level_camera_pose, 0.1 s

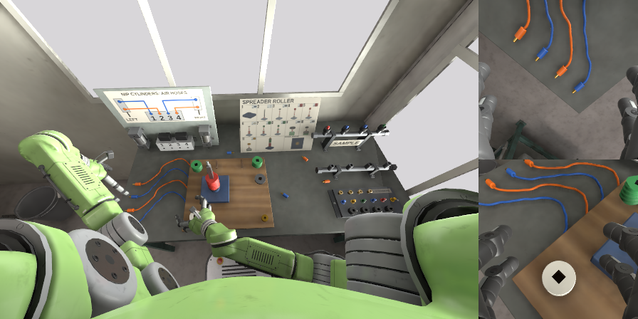R -197 712 199, -62 56 54, 66 0 75, 87, tips 19 -52 147, 18 52 147, -18 52 147, -18 -52 147. L -486 618 274, 5 100 4, 71 0 -71, 126, tips 18 74 147, 18 -74 147, -18 -74 147, -18 74 147. Base. Camera 839, 1 85 53, 100 -1 0
R451678300438556554566500575087t500500500i500500500m500500500r500500500 L378655319505600504571500429126t500500500i500500500m500500500r500500500 B500500500

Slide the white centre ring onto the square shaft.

R452678300437556554566500575088 L380654319504600504571500429126 B500498500
